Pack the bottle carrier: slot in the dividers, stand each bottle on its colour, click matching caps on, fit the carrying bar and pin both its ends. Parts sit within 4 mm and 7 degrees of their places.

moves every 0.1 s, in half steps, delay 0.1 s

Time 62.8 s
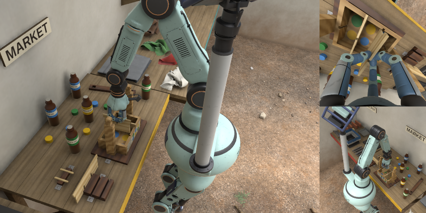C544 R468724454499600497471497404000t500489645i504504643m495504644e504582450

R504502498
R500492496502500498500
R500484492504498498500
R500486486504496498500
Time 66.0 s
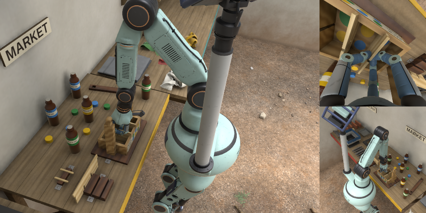C544 R468741450486599500473496404000t500489645i504504643m495504645e490593450

hold
Rt500520488i478486481m525485479
R500500500t500504498i496497497m505497497
Rt500498500i501501500m499501500
R500498500500500498500t500496500i503502500m497502500
R498482500500500492500t500493500i507503500m492504500
R496464500500502486500t500498500i504501501m496501500
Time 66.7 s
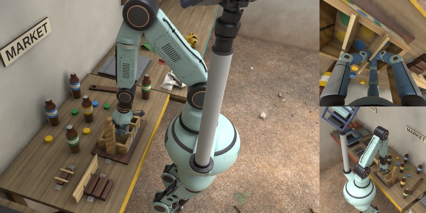C544 R469740450487599500473497404007t500485645i507507644m492507645e491591449

R492452502498508488500t500494501i509503502m491504501
R486446508498518490500i508503502m493503501
R464440516498528494500m493503501
R444438523498534498500i504502501
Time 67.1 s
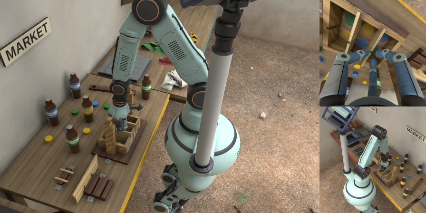C544 R466729452495600499464498407023t500479646i516510646m484510646e500584449

R434442523498538498500
R430448517500538498500t500499500i502501500
R434460497500538498500i501500500
R444472475498538500500
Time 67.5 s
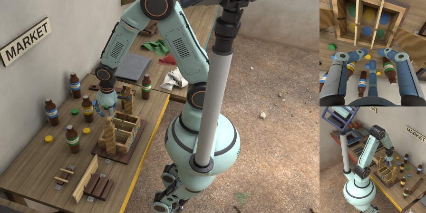C544 R453717456496600500442498419027t500478646i518511646m481511646e503583449

R450482453498536500500
R459488438500536500500
R465496424500538500500
R469502414498538500500
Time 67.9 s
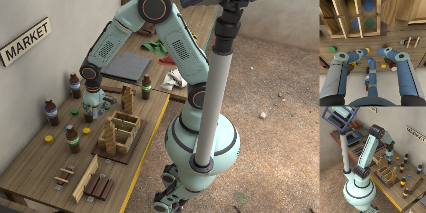C544 R442712445497600500419498441028t500478646i519511646m481511647e499585443

R475508410498538500500
R481510412498538498500
R487514414498538498500
R493520416498538500500
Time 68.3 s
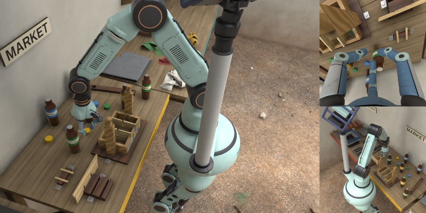C544 R437714427498600500407498464028t500478646i519511646m481511647e496587436

R501526418498538500500
R507530420498538500500
R513536424498538500500
R519540428498538500500
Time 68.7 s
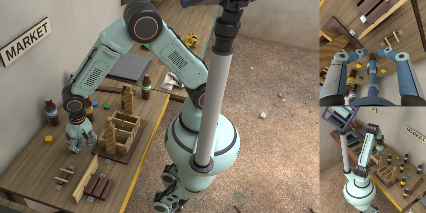C544 R436719409499600500400499492028t500478646i519511646m481511647e492592427

R519544438500536500500
R515546448500534500500
R510544464498528498500
R506536482498520500500
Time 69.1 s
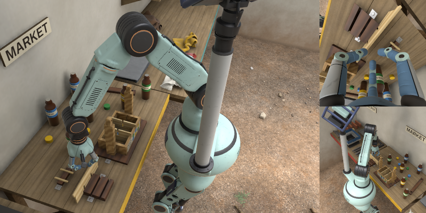C544 R440730394499600500402499522028t500478646i519511646m481511647e487599417

R502520494498510500500
hold
R500500500500500500500
hold
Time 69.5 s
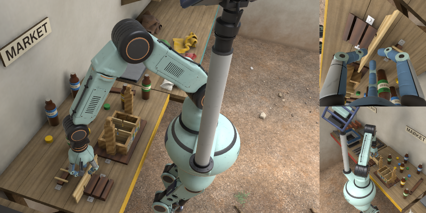C544 R440734392500600499404500529028t500478646i519511646m481511647e486601416

hold
R498516502
R498532502t500504500i496498500m504498500
R500536500
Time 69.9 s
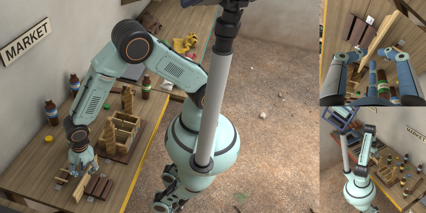C544 R440735392499600500404500529028t500478646i519511646m481511647e485602415

R500530500500502500500t500504500m504498500
R500518500t500504500i496498500m504497500
R500504500500500500500t500504500i496498500m504497500
Rt500504500i496498500m504497500
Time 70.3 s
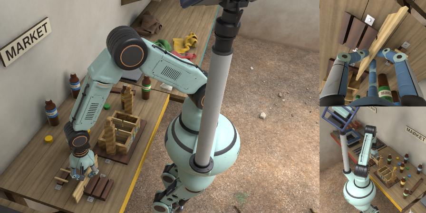C544 R440741392500600500404500529018t500483646i514509646m486508647e482606414

Rt500504500i496498500m505497500
Rt500504500i496497500m505498500
Rt500500501i496497500m505497500
Rt500499500i498498500m505497499
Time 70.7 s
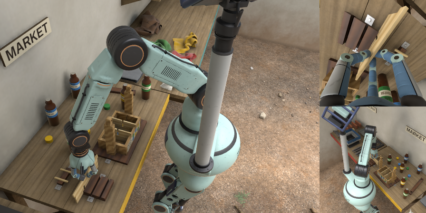C544 R440741392500600500404500529009t500487647i510506647m490506647e482606414

Ri501500499m506496499
R500498500t500510495i490494494m511493493
R500484500t500524487i474485480m525485479
R500468500t500535475i463479463m535479460
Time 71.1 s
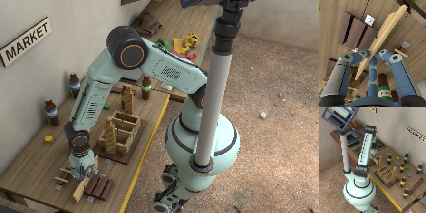C544 R440741392500600500404500529004t500486647i508504645m495504646e483605414

R498456508t500535474i463478460m536478457
R496452520m536478458
R494448544
R491444568
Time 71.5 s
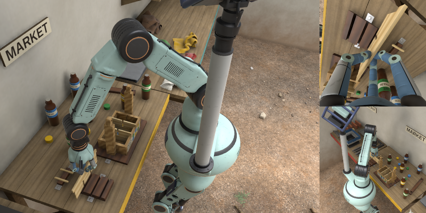C544 R440731396500600500404500529000t500489646i506504644m496504645e487598419

R491448584
R491454590
R493460592502500502500
R495462594
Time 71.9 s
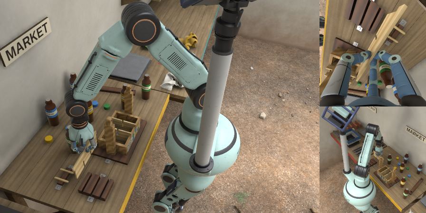C544 R438721412500600499404500529000t500489646i506504644m496504645e491592428

R499466596
R505472598
R517478596
R531482592502500502500
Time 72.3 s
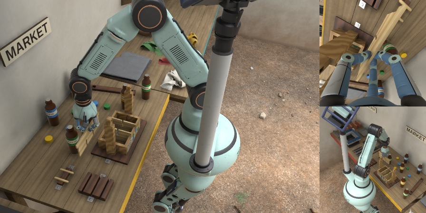C544 R439713436498600500404499529000t500489646i506504644m496504645e498585441

R549490587
R561498579
R567506571
R565514559
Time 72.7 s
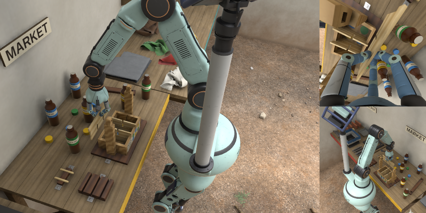C544 R448711452497600500404497529000t500489646i506504644m496504645e505582447

R550522539502498500500
R528528522
R512520510
hold
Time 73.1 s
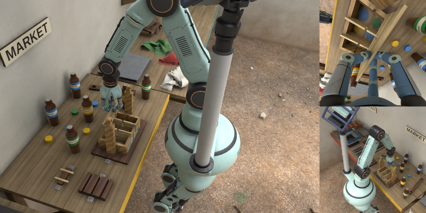C544 R459716462497600501404497528000t500489646i506504644m496504645e507581451

hold
hold
R502500500498504500500
R506500500496506498500
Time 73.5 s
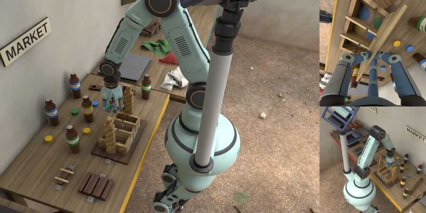C544 R460717462497600501404497529000t500489646i506504644m496504645e507581452

R514498498496504498500
R520498496496502498500
R526500494
R530502492
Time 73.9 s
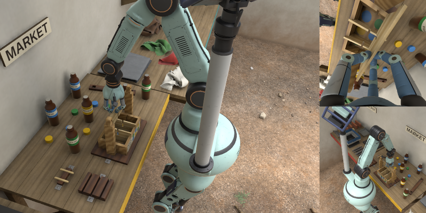C544 R463717461498600498405499532000t500489646i506504644m496504645e508580452

R524508492
R516518494
R508528498
R502534500
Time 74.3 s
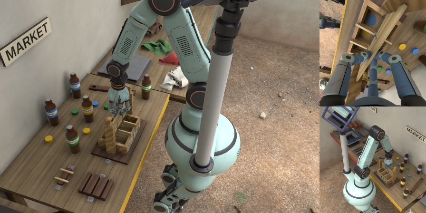C544 R468720460498600498405499532000t500489646i506504644m496504645e507581452

R498534500
R498528500
R500526500
R500526502
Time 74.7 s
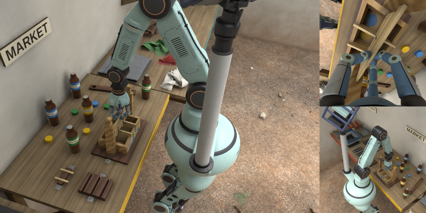C544 R468726460499600498405500532000t500489646i506504644m496504645e502584453

R498522502
R498516500
hold
R500504500
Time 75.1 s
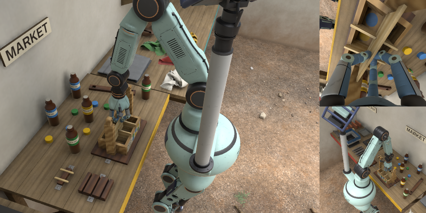C544 R467731460499600498405499532000t500489645i506504644m496504645e498587455

hold
hold
R502502500
R504498500
R506500498
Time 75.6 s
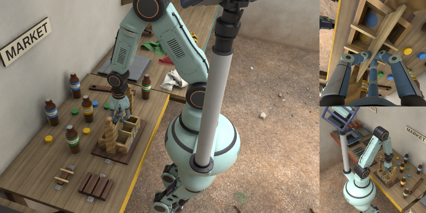C544 R468730460499600498405499532000t500489645i506504644m496504645e498587454

R510502496i464478461
hold
R504502498
R502504500
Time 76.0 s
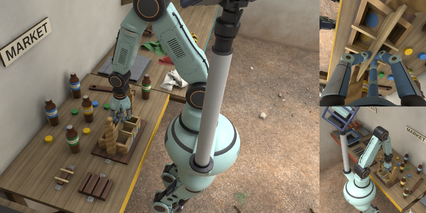C544 R469731460498600498405499532000t500489645i506505645m496505645e498587454

R500506500
R498504500
R500502500500500500500
hold
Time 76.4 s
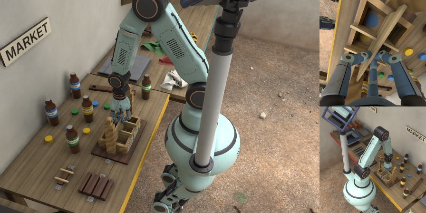C544 R468732460498600498405499532000t500489645i506504645m496505645e497587455

hold
R498520500
R496540502
R496542502
